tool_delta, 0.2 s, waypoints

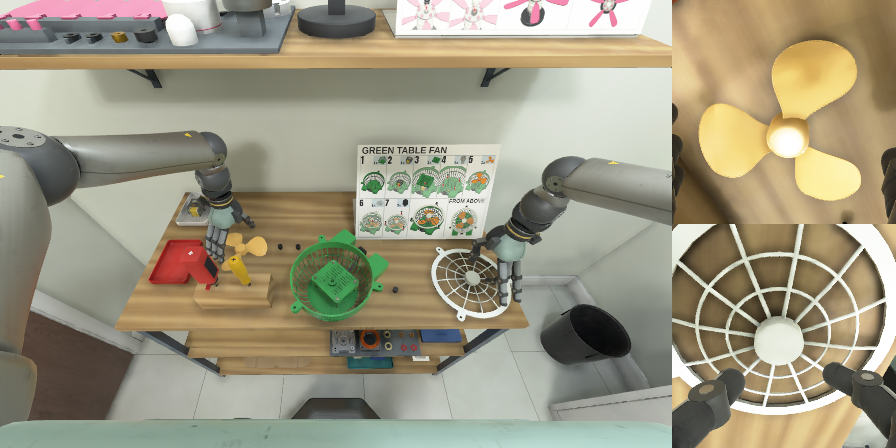R 397 623 359, -15 99 -8, 28 -3 -96, 50, tips 0 -35 145, 23 102 130, 0 33 147, -23 103 129. L -310 637 471, -6 100 -8, 51 10 86, 126, tips 0 75 146, 23 -74 147, 0 -74 147, -23 -75 146. Base. Head 0 50. Camera 700, 0 77 64, 100 0 0

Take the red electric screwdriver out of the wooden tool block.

R500499501500500500499t500500500i500500500m500501499r500500501 L503492490500500500498t500496499i500505500m500505499r500506500 B500500500
